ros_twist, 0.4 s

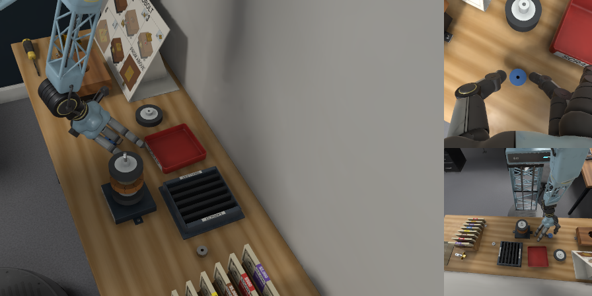R 547 225 848, 46 20 -86, 40 -92 0, 46, tips 0 -36 176, 30 124 157, 0 33 178, -30 124 157. Camera 297 -812 1944, 37 57 -74, 89 -45 9

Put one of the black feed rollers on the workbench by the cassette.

twist: {linear: {x: -0.003, y: -0.026, z: 0.181}, angular: {x: 0.00, y: -0.03, z: -0.63}}
gripper: {position: 0.080}
thumb: {thumb_x: 0.000, thumb_y: -0.034, thumb_z: 0.000}
index: {index_x: 0.000, index_y: 0.000, index_z: 0.000}
middle: {middle_x: 0.000, middle_y: 0.033, middle_z: 0.000}
ring: {ring_x: 0.000, ring_y: 0.000, ring_z: 0.004}
